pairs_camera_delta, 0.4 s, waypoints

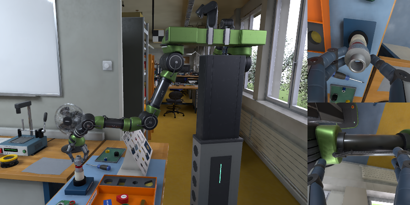R 538 -334 1459, -1 98 18, -18 -18 97, 126, tips 0 -75 145, 12 74 147, -12 74 147. L -432 325 1178, -1 98 18, -100 -1 3, 40, tips 0 28 145, 12 -29 147, -12 -29 146. Base. Camera 1558, 1 -98 -18

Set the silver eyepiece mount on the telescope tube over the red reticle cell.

R: position x=+0 y=+0 z=+0 thumb thumb_x=+0 thumb_y=+1 thumb_z=+0 | L: position x=+0 y=+16 z=+2 rotation rx=-0.1 ry=+0.0 rz=+0.0 grip=-14 thumb thumb_x=+0 thumb_y=-11 thumb_z=-2 index index_x=+0 index_y=+12 index_z=-3 middle middle_x=+0 middle_y=+11 middle_z=-2 | base forward=+0 left=+0 turn_left=+0.0
